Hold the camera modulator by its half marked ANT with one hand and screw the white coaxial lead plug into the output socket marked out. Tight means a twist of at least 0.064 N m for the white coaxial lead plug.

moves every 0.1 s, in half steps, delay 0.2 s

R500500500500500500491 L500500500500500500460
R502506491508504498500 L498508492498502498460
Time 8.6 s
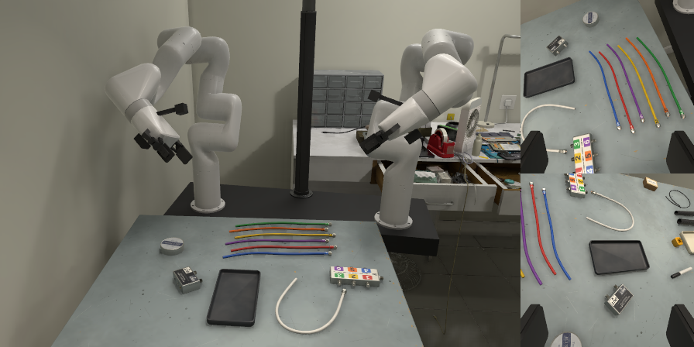C522 R450598516565558451470461413089e456544640 L567589513423564507529524593089e635548613

R505518478521508493500 L494520483495504495460
R510528463538516487500 L489534470490508492460
R512534456556524483500 L487540462483512489465
R514532454566530483500 L488540458481516488500
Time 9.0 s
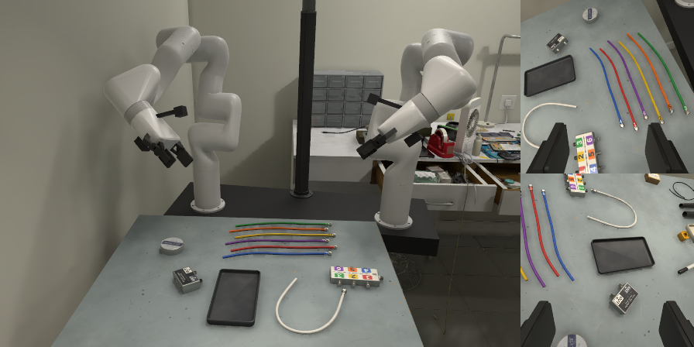C522 R451601512565562456463475410080e455542634 L566593510425566507532527591041e634546610

R512532456569534486500 L489538460480518486500
R511528460568538491500 L488534464480518484500
R512526462568540493500 L488532464480518484500
R510526465567544497500 L488532466480518486500
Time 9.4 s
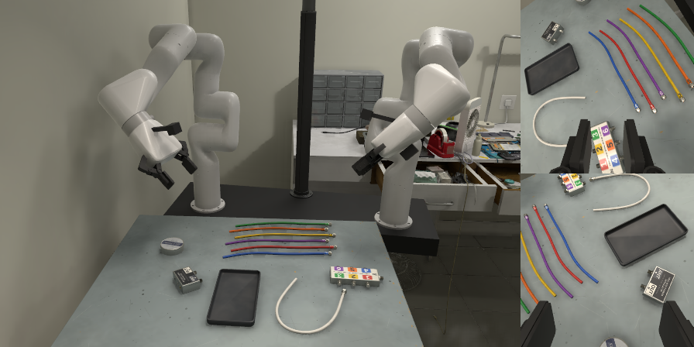C522 R453607503564572472443520421080e452539617 L563601502432573506545535582026e630543601

R508524465564546502500 L488532466482518486500
R511522467563548504500 L490528467482518484500
R509522467559550507500 L490528467482520484500
R509522469558552511500 L491528469482522486500
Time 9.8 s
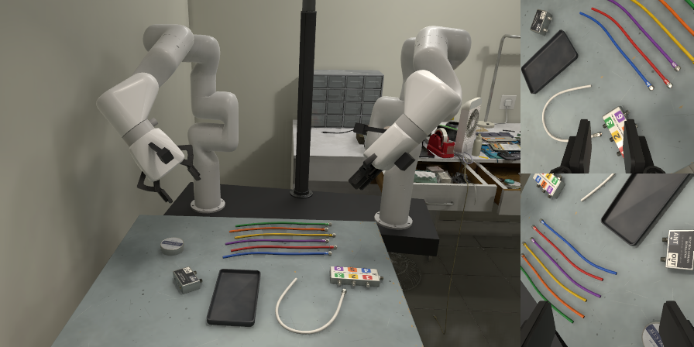C522 R455613496559580488423550459080e450540603 L561607495441581505559539570026e626540593

R511520469557554514500 L491528469484522485500
R509522469553556517500 L489528470486520483500
R507520470548556520500 L489526472486520483500
R508520472546558522500 L491526471486522485500
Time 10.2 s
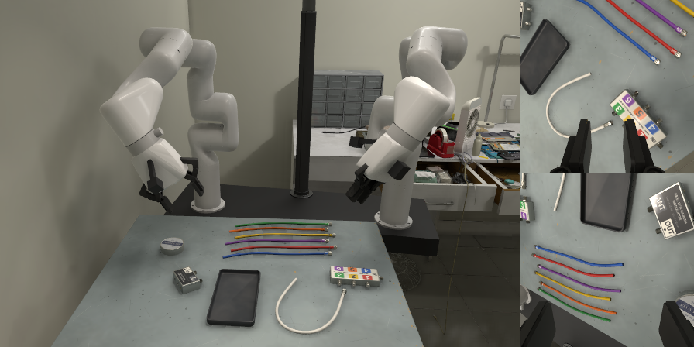C522 R457617490550587501414549511080e449542591 L558613488451587503573539555026e621539586

R508522473545560525500 L493526471486522485500
R506520472541564527500 L491528471488522484500
R508520473537564528500 L492528473488522484500
R506522474534564531500 L491528471490524484500
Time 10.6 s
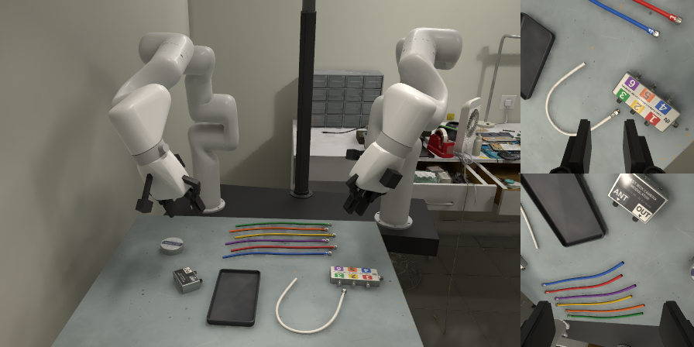C522 R458621484538592511423525558080e450546581 L557618483461592502585535540026e617539579

R505522476530564532500 L490528474490524484500
R506522474527566535500 L491530471493522485500
R507524478525566535500 L492528475493522485500
R508524473521568536500 L492528473493522485500
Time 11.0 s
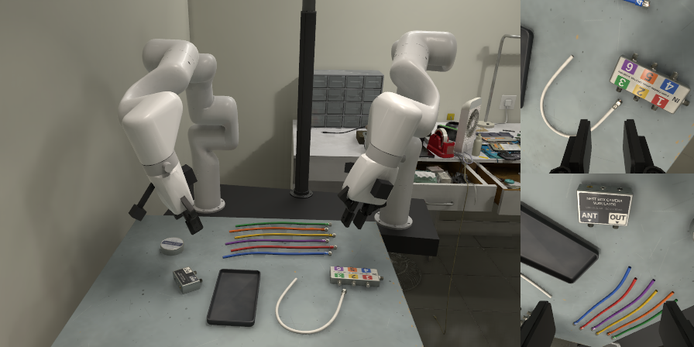C522 R459625479524595518455494589080e453551573 L555624477471596502593528523026e611540572

R505526478519568537500 L492532475493522485500
R505524476515568538500 L492532473493522485500
R505526478513566538500 L494534475494522485500
R505530478509568539500 L490534474497522486500
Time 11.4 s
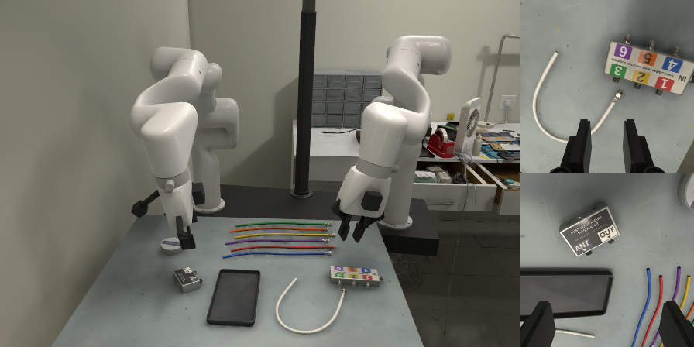C522 R460630474509597524505476597080e457557565 L553630472481598501598519507026e606542566

R505532478507568541500 L492538473497522486500
R505534478504568542500 L492542473497522486500
R505536478501568541500 L492544475497522486500
R502536481498562537500 L493546477497520486500
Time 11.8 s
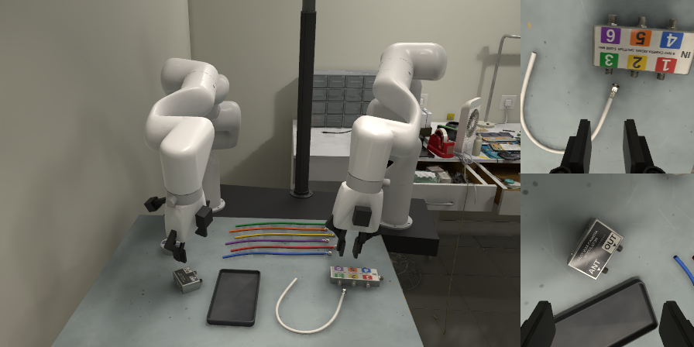C522 R461636470495596528555479581080e463565557 L552637466491600501599509491026e600545559

R503538485499552533500 L493542479497516488500
R502532489498540527500 L494534483498512492500
R502526491498528519500 L495528487501508496500
R499516494498518511500 L500518492499506496500
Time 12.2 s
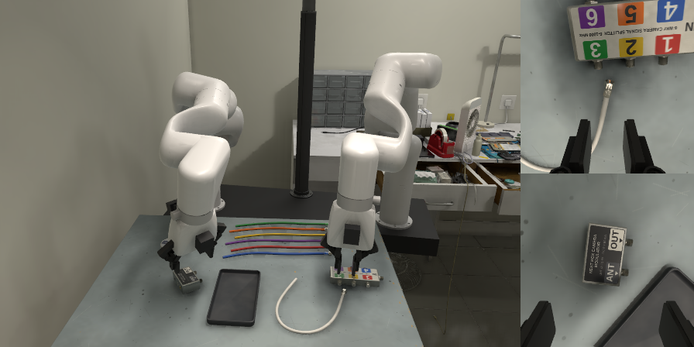C522 R462644466484593532584496554080e468574551 L550646462499600500598501479026e595549553

L501510496500502498500
hold
hold
hold
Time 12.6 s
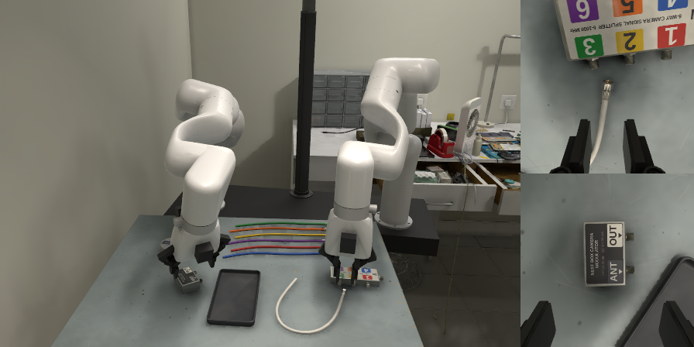C522 R462646466482593533588500547080e469577550 L550648461500600500597500476026e594550551

R495512505500498500500 L500512500
R490524510 L498526500
R487540515500498500500 L498544502500498500500
R488546517500498500500 L500550502
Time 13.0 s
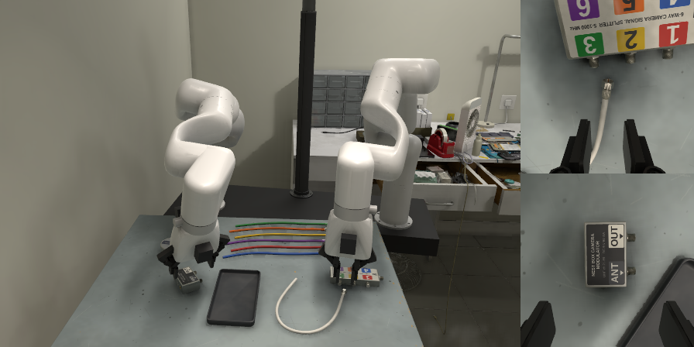C522 R461648467482593533588500548080e469575551 L550651461500600500597500476026e594551550

R491544516 L502546502
R492534512 L500536500
R495520507 L498522498
R497514505 L500516500
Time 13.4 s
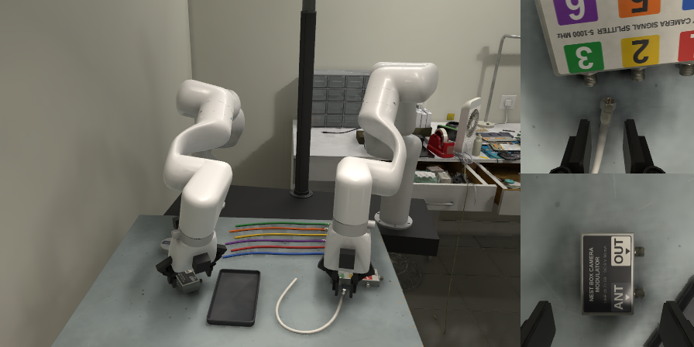C522 R459656470482593533587500549080e470573552 L550659461500600500597500477026e592553548

L500508500
hold
hold
R500500500
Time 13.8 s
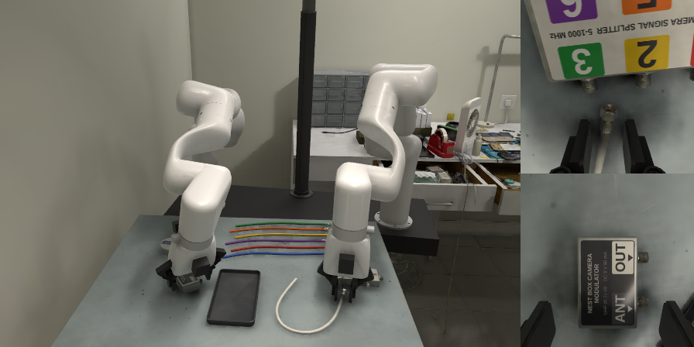C522 R459658470482593533587500549080e470573553 L550662461500600500597500477026e592553547

hold
R500500500500500500460 L500500500500500500474
R500500500500500500460
R500500500500500500460
R500500500500500500460
R500500500500500500460
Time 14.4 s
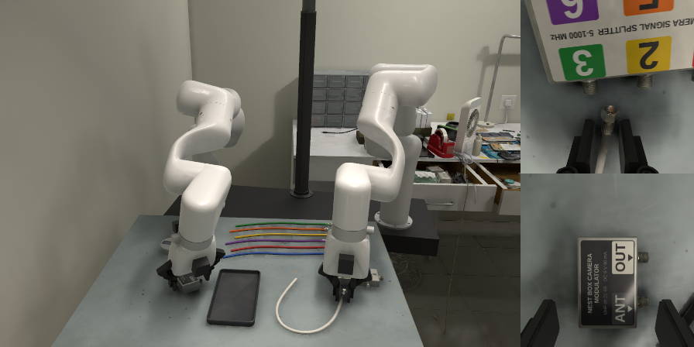C522 R459658470482593533587500549059e470573553 L550662461500600500597500477008e592553547

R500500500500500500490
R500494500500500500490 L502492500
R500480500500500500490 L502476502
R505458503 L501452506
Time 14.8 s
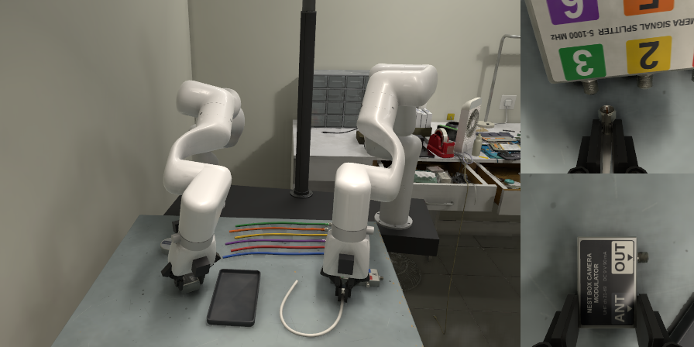C522 R459658470482593533587500549044e470573553 L550662461500600500597500477008e592553547

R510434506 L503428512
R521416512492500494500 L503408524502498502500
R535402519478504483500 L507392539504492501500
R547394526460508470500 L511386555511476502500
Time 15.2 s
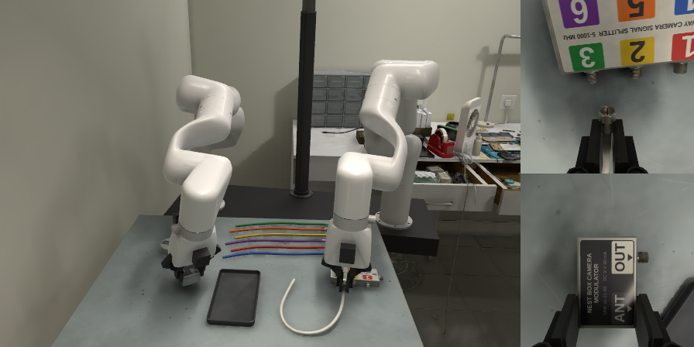C522 R460649471482593532587500549044e470568556 L550651463500600499597500477009e596549553

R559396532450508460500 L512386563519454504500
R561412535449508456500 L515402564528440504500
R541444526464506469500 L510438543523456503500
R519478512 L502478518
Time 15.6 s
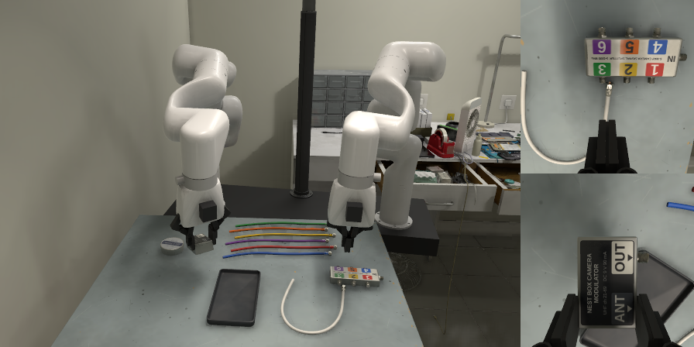C522 R470628476503600505589495546044e463546582 L552629474497600507600503499000e603543563

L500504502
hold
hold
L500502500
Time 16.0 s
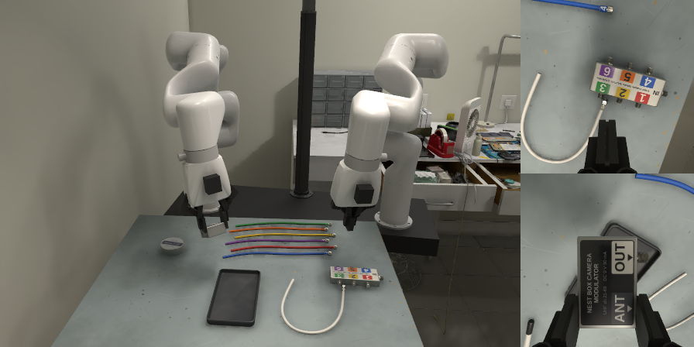C522 R474624479513599494589491545044e460544588 L553624478494599514599504513000e604543563

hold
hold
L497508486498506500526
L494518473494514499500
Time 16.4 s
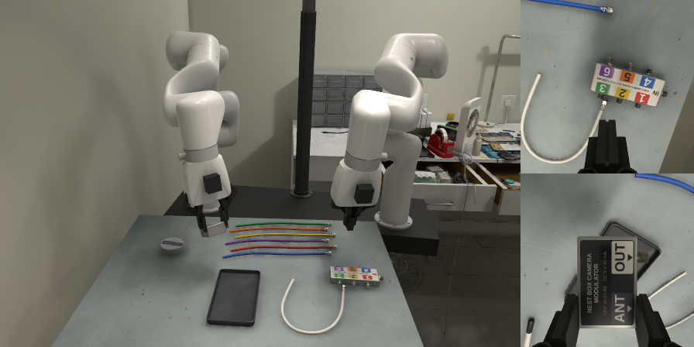C522 R474624478513599494589492545044e460544587 L553624478494599514599504513000e604543563

L491536463489524498500
L491548463485530497500
L492564467485534497500
L496578472485534497500
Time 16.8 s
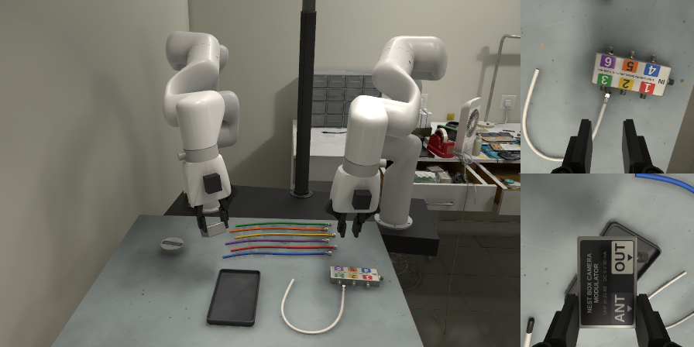C522 R474624478513599494589492545044e460544587 L552628472496599510600504501026e601545559

L495592477487528497500
L497602480491518498500
L497594486494510499500
L500578492
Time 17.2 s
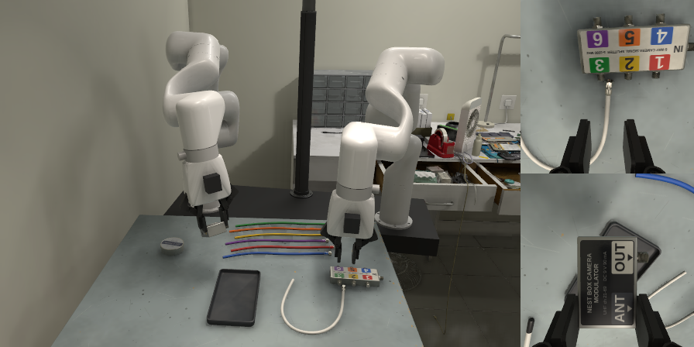C522 R474624478513599494589492545044e460544587 L551644466500600502598501480026e597548554

L499554494
L500542498
L502528500
L500516500
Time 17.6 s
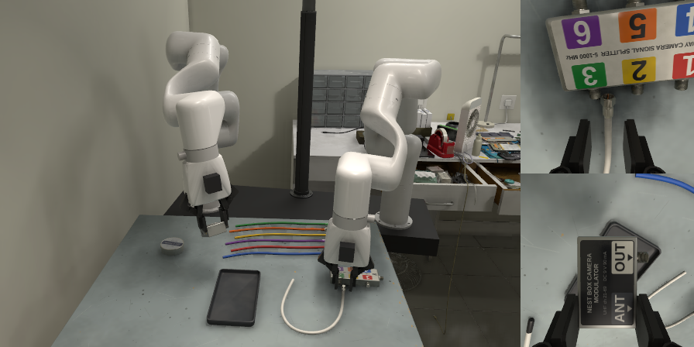C522 R474624478513599494589492545044e460544587 L550659465500600500597500477026e594551549

L500508500
hold
hold
L500500500500500500474
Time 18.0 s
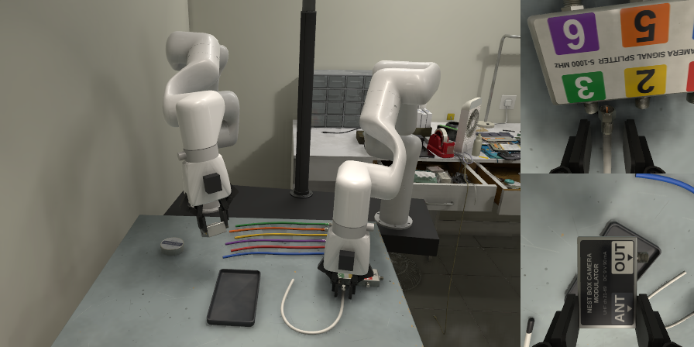C522 R474624478513599494589492545044e460544587 L550662465500600500597500477026e594552548

hold
hold
hold
L500496500
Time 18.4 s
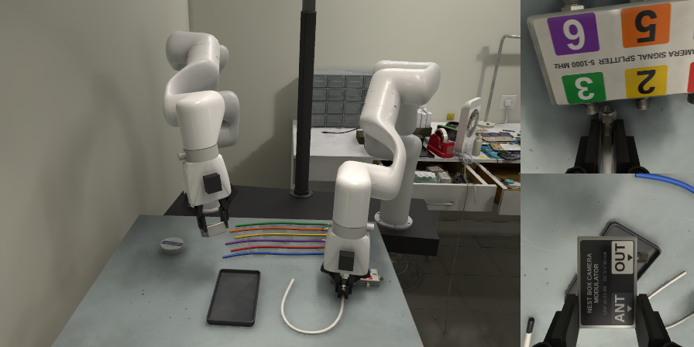C522 R474624478513599494589492545044e460544587 L550662465500600500597500477008e594552548

R500496500 L501484496
R502492502 L501468494
R509484502 L504442499
R518476506497500497500 L509422510502498500500
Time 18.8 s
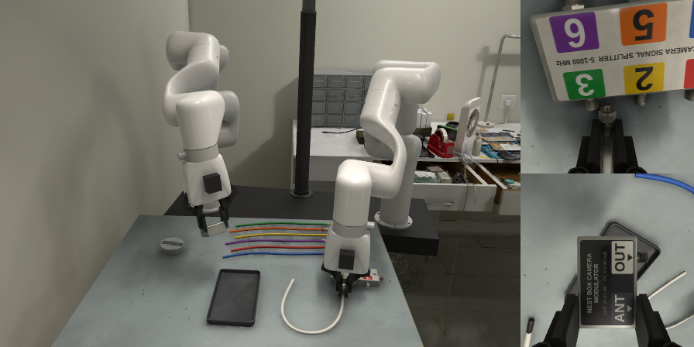C522 R474623478513599494589492545044e460544587 L550659464500600500597500477008e595551549

R531464509490498490500 L513398528505486503500
R542454513481498482500 L519390545511472504500
R553450517476498477500 L522390559518454506500
R559448517474498475500 L524396560527440508500
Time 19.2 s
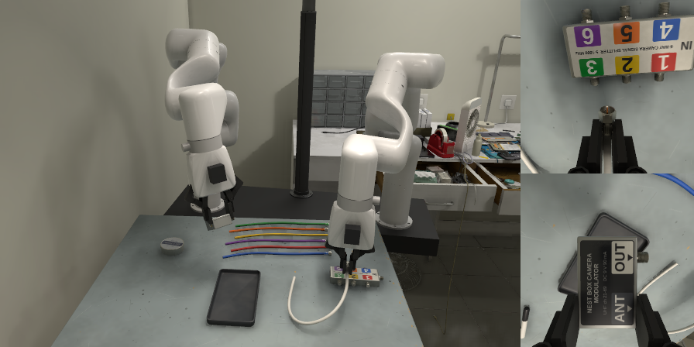C522 R481615480521597485588488546044e458542593 L553637471497600503599503490008e601545558

R559450517474498475500 L524406560530434507500
R557448516472498476500 L523412554534432506500
R557452518474498477500 L520422553535432502500
R557454518475498479500 L519430549537432500500
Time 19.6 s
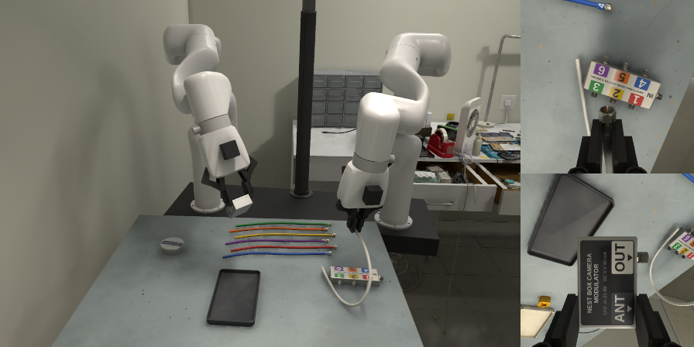C522 R492606483535589470585483550044e453539605 L558621481489598517595506531008e607541567

R557456518477498479500 L519432549540432497500
R557454518477498479500 L519436547542434494500
R555458516477500481500 L517440545543436492500
R558458520477500481500 L516442543545438490500
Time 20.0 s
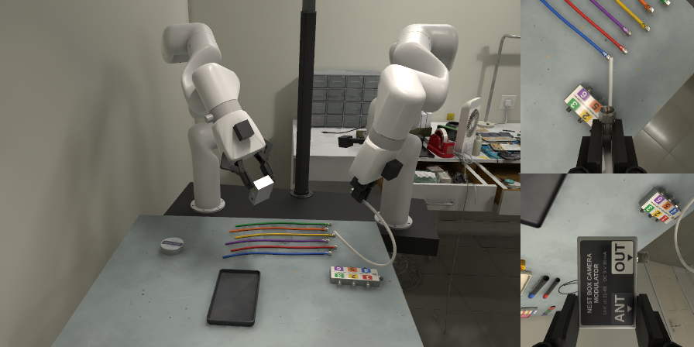C522 R503597486547577456582480554044e449539613 L562607491479592534571491570008e610541569

R560458519477500481500 L516444542546440487500
R555460518478500483500 L513450540547442483500
R558460520479498482500 L511452539549444481500
R560460521480498484500 L510452537551444480500
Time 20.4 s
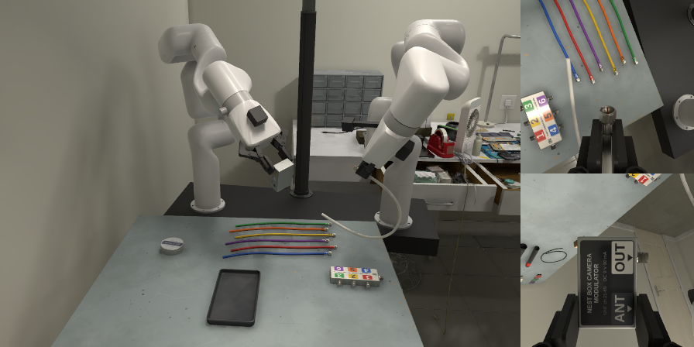C522 R515589490556562445579479557044e446540618 L565596499469582548534462586008e612541569

R560462521480500484500 L508456533552446478500
R563464523482500486500e489500486 L507460529554450475500
R563466523485500487500e494500483 L502462526555454473500
R560468521488502491500e503498485 L499466521555456471500
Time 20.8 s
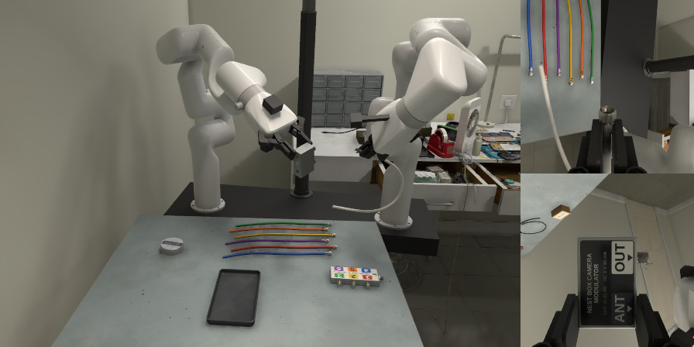C522 R527581494563548439576478561044e443540617 L567587506461569561495432573008e613541568

R559472523 L495472515551462472500
R552478521 L492482508544470476500
R540484515 L490490500535478482500
R537488516 L488494494525482486500
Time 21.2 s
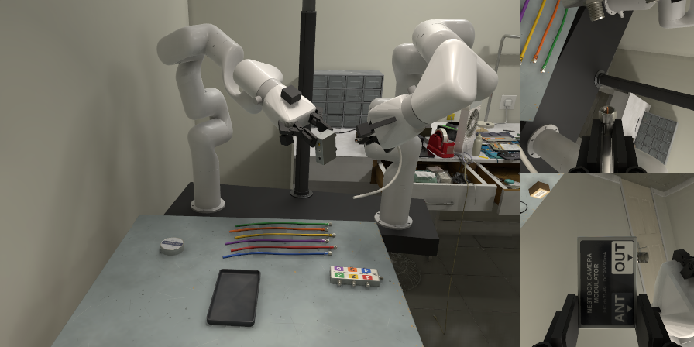C522 R538576498564542435576479561044e446540616 L566581510456555571464417542008e612542564

R527494512 L486498493519490492500
R521498510 L488502492509494496500
L493502495
hold
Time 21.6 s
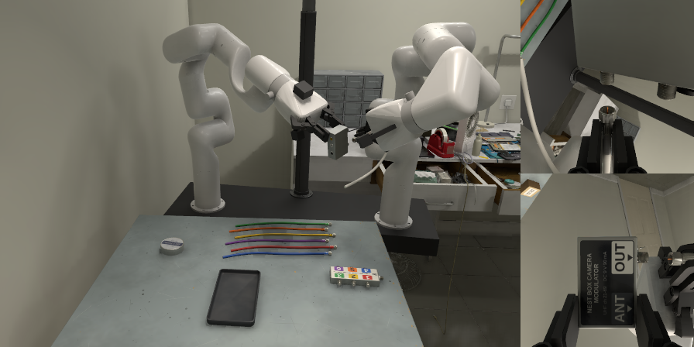C522 R544574500564542436576479562044e449539616 L564580508453548574455415527008e611543561

hold
R500498500
hold
hold
